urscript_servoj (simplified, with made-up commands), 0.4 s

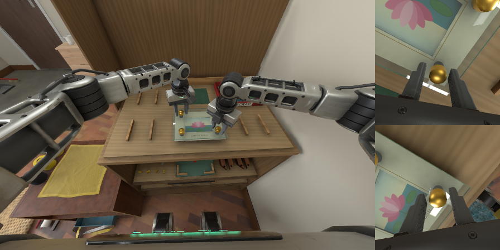R joints 74 37 -88 100 76 -85 107, 437 -138 850, 0 0 -100, -69 -72 0, 36. L joints 78 5 -89 55 80 -83 -112, 539 19 850, 0 0 -100, -31 95 0, 36. Torso joints 404. Base. Camera 116 -2 1272, 63 -1 -78, -2 -100 0
right: servoj([1.2960, 0.6426, -1.5393, 1.7403, 1.3289, -1.4803, 1.8737])
right: rq_move(171)
left: servoj([1.3581, 0.0840, -1.5474, 0.9574, 1.3937, -1.4525, -1.9485])
left: rq_move(172)
set_torso([0.404])
set_base([0.000, 0.000, 0.0000])

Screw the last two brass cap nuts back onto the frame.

right: servoj([1.3427, 0.6430, -1.6025, 1.7351, 1.3642, -1.4365, 0.8954])
left: servoj([1.3373, 0.0809, -1.5049, 0.9501, 1.3548, -1.4722, -0.9766])
set_base([0.000, 0.000, -0.0004])
